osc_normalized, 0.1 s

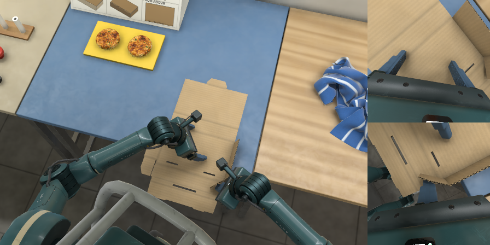R 376 -94 19, 12 41 -90, 95 -30 -1, 0. L 499 12 18, 28 -40 -87, -82 -58 0, 100. Base. Camera 67 -105 1184, 38 14 -91, 28 -96 -3

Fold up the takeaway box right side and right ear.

[0.054, 0.054, -0.003, -0.019, 0.006, -0.107, 1.00, 0.000, 0.000, 0.000, 0.000, 0.000, 0.000, -0.82, 0.000, 0.000, 0.000]
